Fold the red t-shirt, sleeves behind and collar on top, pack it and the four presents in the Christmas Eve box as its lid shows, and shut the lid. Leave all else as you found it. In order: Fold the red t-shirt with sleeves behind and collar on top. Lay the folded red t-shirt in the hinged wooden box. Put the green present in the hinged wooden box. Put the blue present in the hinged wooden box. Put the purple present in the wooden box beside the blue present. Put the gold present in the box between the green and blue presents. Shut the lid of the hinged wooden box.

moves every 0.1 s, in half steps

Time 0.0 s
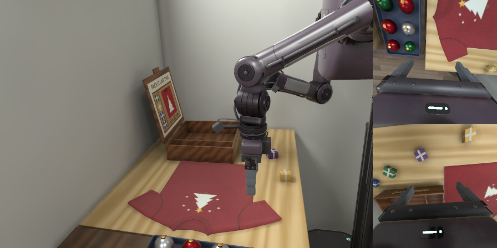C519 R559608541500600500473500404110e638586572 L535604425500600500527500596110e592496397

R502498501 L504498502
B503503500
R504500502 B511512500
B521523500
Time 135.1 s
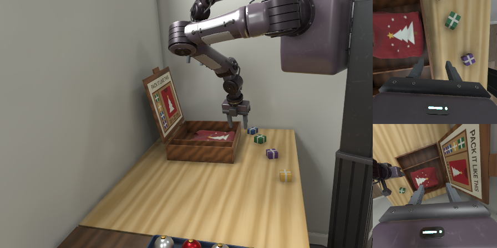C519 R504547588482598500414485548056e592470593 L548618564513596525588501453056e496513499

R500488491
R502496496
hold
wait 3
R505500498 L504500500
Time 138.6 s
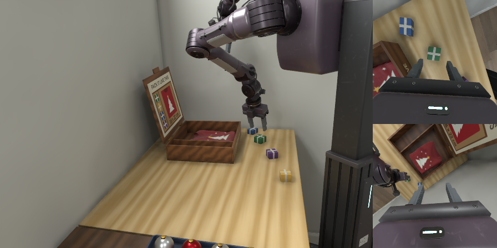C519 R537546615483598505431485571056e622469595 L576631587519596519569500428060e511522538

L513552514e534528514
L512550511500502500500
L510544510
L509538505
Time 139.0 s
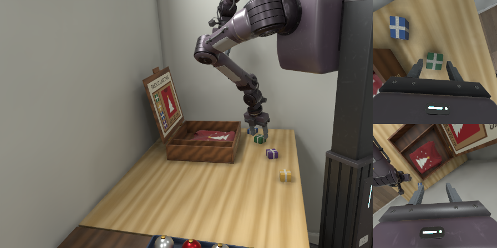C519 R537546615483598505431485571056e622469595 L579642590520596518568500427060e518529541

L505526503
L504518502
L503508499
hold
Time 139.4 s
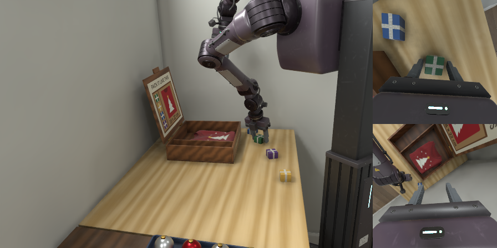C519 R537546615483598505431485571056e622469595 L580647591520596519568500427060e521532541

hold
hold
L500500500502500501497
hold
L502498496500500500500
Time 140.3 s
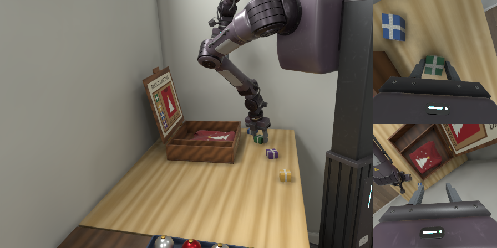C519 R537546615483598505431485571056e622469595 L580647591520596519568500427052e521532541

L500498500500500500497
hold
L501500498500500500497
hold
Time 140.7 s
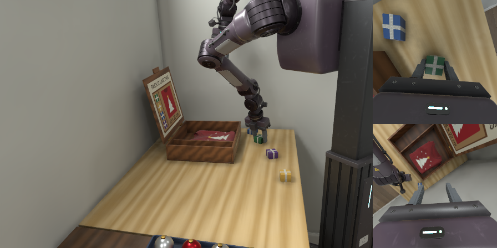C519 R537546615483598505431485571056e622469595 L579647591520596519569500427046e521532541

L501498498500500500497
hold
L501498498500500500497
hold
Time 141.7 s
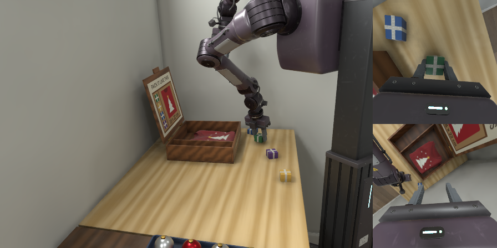C519 R537546615483598505431485571056e622469595 L579644591520596519568500427042e520531540

L496450491e478468502
L490438485500496500500e468460496
L480432478500492500500e459458487
L466438470500488500500
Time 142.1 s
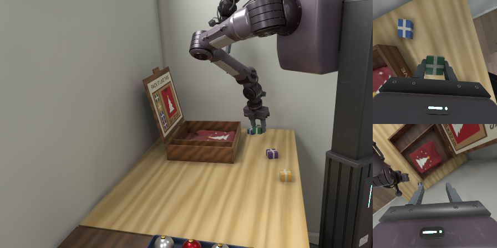C519 R537546615483598505431485571056e622469595 L577631588519596520571500430042e512522539

L454448464500486500500
L447460460500486500500
L440472459500486500500
L437484461500486500500e456480451
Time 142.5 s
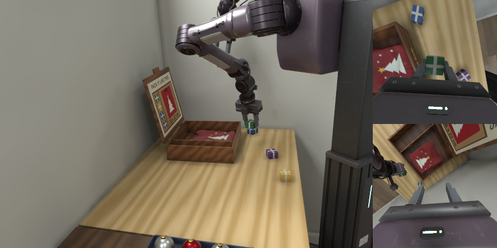C519 R537546615483598505431485571056e622469595 L565622580517596522579500438042e500516529

L431494463500486500500e460482449
L430496465500486500500
L430496466500486500500
L429498468499486502500
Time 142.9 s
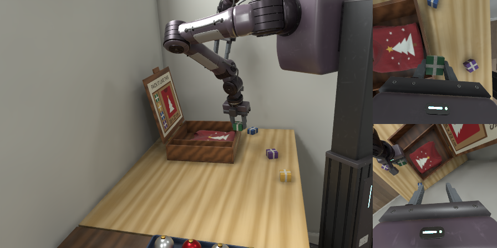C519 R537546615483598505431485571056e622469594 L549621572515596524585500447042e490513515

L428498470499488502500e475486445
L428498473500488500500e478484445
L426498476500486500500e483488448
L425498480500486500500e485486451
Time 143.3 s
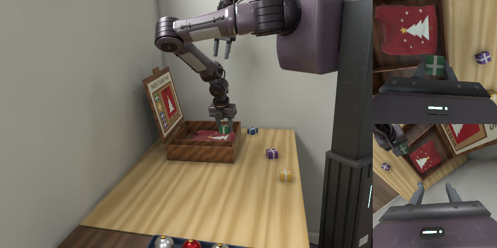C519 R537546615483598505431485571056e622469595 L532621566512596525590500456042e485510502

L423498486500486500500e488488455
L423498490500488500500
L423498495499490502500e493500462
L423498499499492502500e497508469
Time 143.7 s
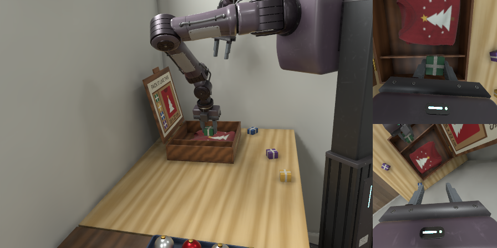C519 R537546615483598505431485571056e622469595 L514621564510596526594500465042e483508492

L424502502500494500500
L423502504500496500500
L425502505500496500500
L424502506499494502500
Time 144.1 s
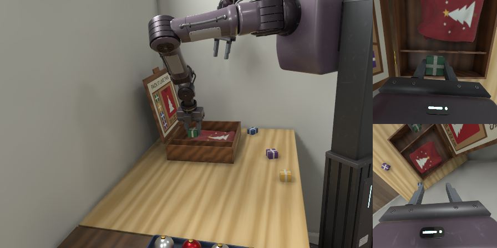C519 R537546615483598505431485571056e622469595 L497622565509596526595500468042e482509487

L427506508499494502500
L446518507502494501500
L468528505
L485528503
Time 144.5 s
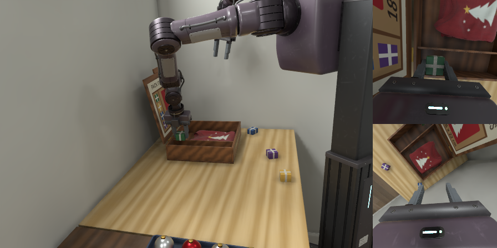C519 R537546615483598505431485571056e622469595 L484626567508596527596500472042e483511490

L497522501e504510527
L503512499
hold
hold
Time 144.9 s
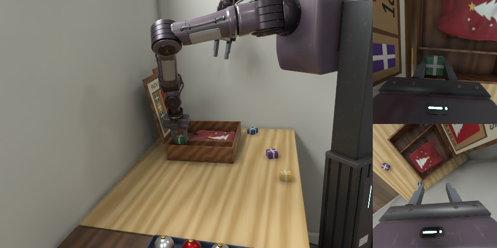C519 R537546615483598505431485571056e622469595 L483630567508596527596500472042e483512492

hold
L503506499
L502518501
L502528501
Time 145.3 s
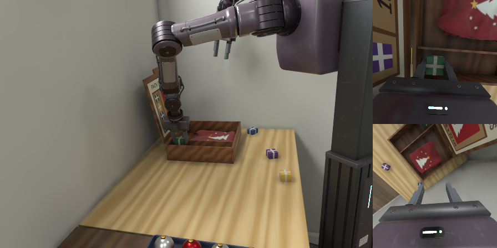C519 R537546615483598505431485571056e622469595 L483633567508596527596500472042e483513493

L503536499
L503538499
L503536499
L503530499500498500500
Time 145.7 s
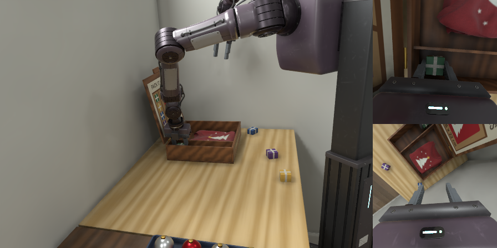C519 R537546615483598505431485571056e622469595 L483641567508596527596500472042e485518497

L503522499
hold
L503500499
hold
hold
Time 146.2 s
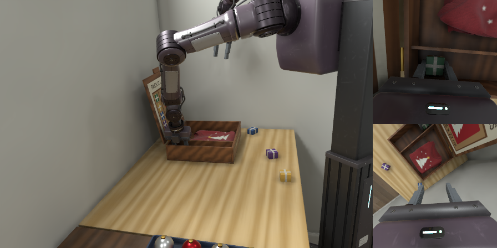C519 R537546615483598505431485571056e622469595 L483644567508596527596500473042e486520498

L504500497
L504502497497502501500
L503504499
L501504498
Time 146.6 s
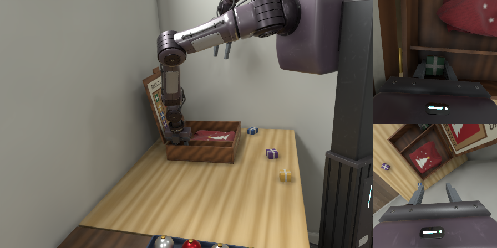C519 R537546615483598505431485571056e622469595 L483645567508596526596500472042e486521499

L502506496
L504506497
hold
L503502499
hold
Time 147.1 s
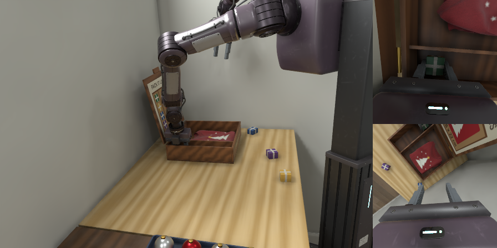C519 R537546615483598505431485571056e622469595 L483646567507596526596500472042e487521499

hold
L503498499
hold
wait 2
L503498499500500500507
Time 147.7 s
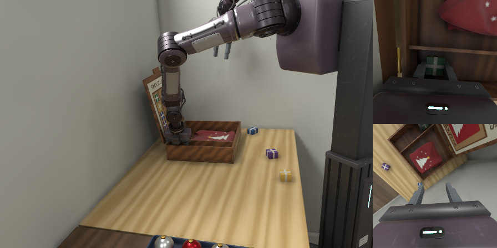C519 R537546615483598505431485571056e622469595 L483646567508596526596500472042e487521499

hold
hold
hold
hold
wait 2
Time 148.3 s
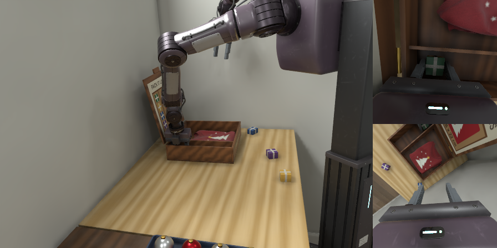C519 R537546615483598505431485571056e622469595 L483646567508596526596500472049e487521499

L503486499
L504474497502500501500
L504458497
L504442497
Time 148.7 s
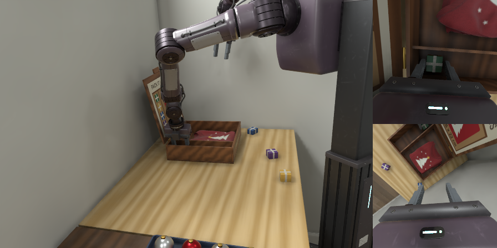C519 R537546615483598505431485571056e622469595 L483639567507596526596500472049e485518496

L510428499
L522422501
L547438505500506500500e494470490
L569462510500510500500e499480511
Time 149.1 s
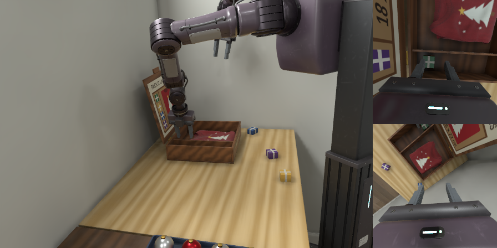C519 R537546615483598505431485571056e622469595 L490625568508596526595501469049e483511490

L582480517500512500500
L585488523500512500500
L586492526500510500500
L585494528500510500500
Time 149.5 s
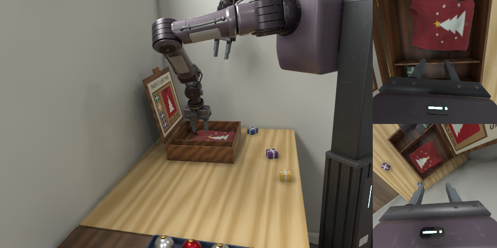C519 R537546615483598505432485571056e622469595 L509623573510596526592501462049e484511496

L584496530500510500500
L585496532500510500500e518510560
L583498536500512500500e522510564
L579498538500514500500e527512567
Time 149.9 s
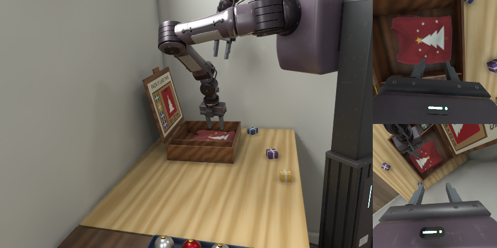C519 R537546615483598505431485571056e622469595 L527622581512596525588501453049e487513508

L578500540500514500500e530508566
L578500545500514500500
L575500545500514500500
L575502545500514500500
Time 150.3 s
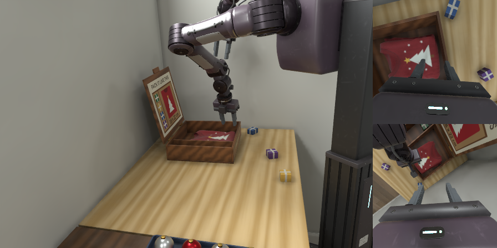C519 R537546615483598505431485571056e622469595 L544623591515596523583500444049e495515522

L575504547500514500500
L573502551500516500500e556508564
L570504551500516500500
L569506553502514501500
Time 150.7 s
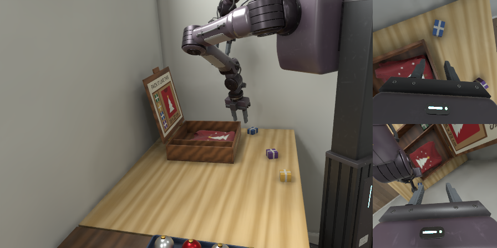C519 R537546615483598505431485571056e622469595 L559624603518596521576500435049e507518536

L567516552502512501500
L560524548500510500500
L549530540500508500500
L536532531500506500500
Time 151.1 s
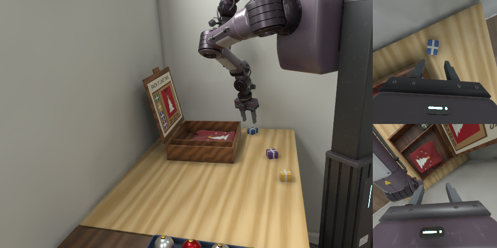C519 R537546615483598505432485571056e622469595 L572630613519596519571500429049e522523545

L524528522503504499500
L515520515503502499500
L508508507
hold
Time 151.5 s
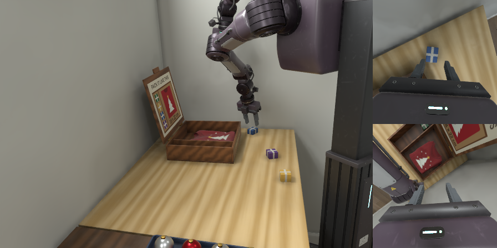C519 R537546615483598505431485571056e622469595 L575634616520596520570500428049e529527547

L499498497500500500500
hold
L501500498500500500509
L503506504
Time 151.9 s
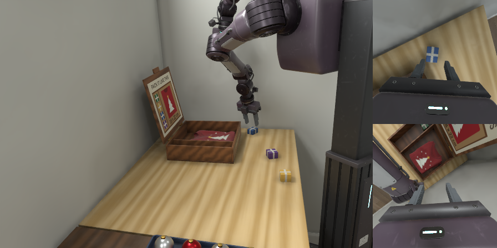C519 R537546615483598505431485571056e622469595 L574635617520596519570500428049e529527547

L504514509
L506524515499502502500
L506534515
L507538513
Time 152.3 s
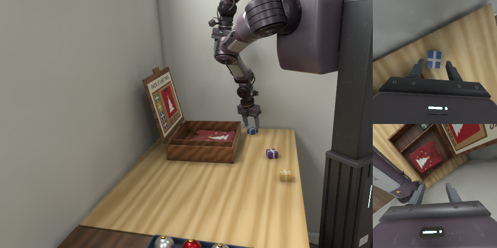C519 R537546615483598505432485571056e622469595 L576641620520596518569500428058e538531549

L509538509
L507528504
L505518498
L502508496
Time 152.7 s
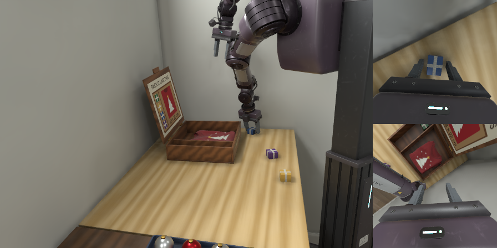C519 R537546615483598505432485571056e622469595 L577647622520596518569500428058e548536548

hold
hold
hold
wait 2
L499496493
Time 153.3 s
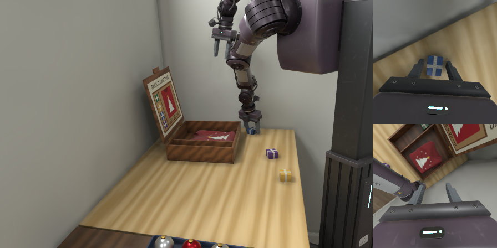C519 R537546615483598505431485571056e622469595 L577647622519596519569500428058e549537548

L498496492
hold
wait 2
L500496496500500500497
hold
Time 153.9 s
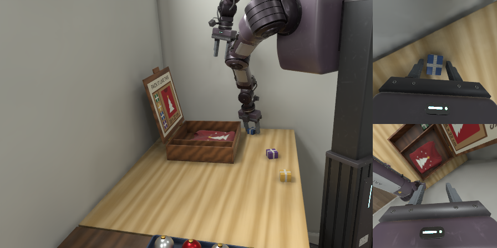C519 R537546615483598505431485571056e622469595 L577647621519596519569500428058e548537548

hold
hold
hold
L500496496500500500497
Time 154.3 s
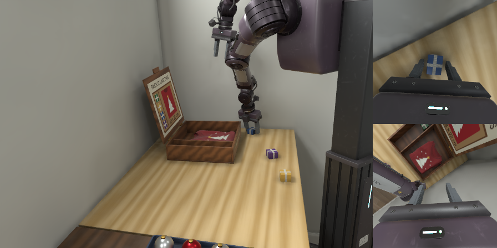C519 R537546615483598505432485571056e622469595 L577647621520596519569500428052e548537548

hold
L501498494500500500497
L501498494
L500498496500500500497
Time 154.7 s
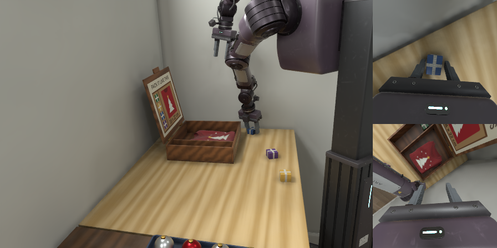C519 R537546615483598505432485571056e622469595 L577647621520596518569500428046e548537548

hold
L500496496502500501497
hold
L500496496500500500497
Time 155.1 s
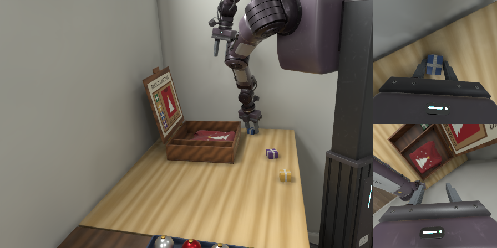C519 R537546615483598505431485571056e622469595 L577647621519596519569500428040e547536548

hold
L500498496500500500497
hold
L500496496500500500497
hold
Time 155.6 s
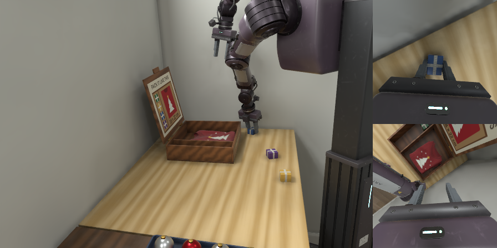C519 R537546615483598505431485571056e622469595 L577647621519596519569500428036e548537548

hold
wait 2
L499488493
L497476489501500498500
L494462485e450472505
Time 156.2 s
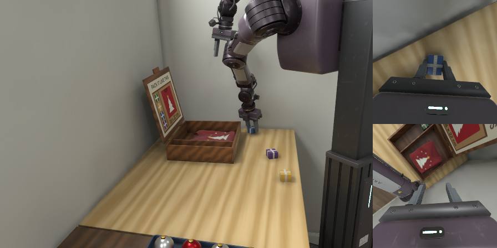C519 R537546615483598505432485571056e622469595 L577645621520596519569500428036e543535548

L493452480e444464502
L490444472500498500500e435462494
L488438464500496500500e430462487
L484438455500496500500e429466480
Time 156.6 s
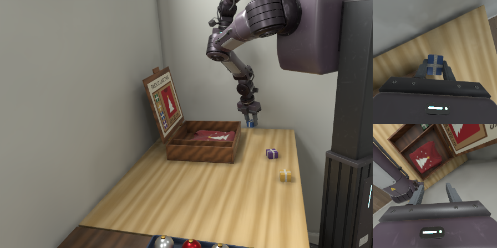C519 R537546615483598505431485571056e622469595 L574633615520596520570500429036e527526547

L478446447500496500500e432468475
L471462444500492500500e436478467
L464474440500488500500e439484462
L458482439498486499500e441486457
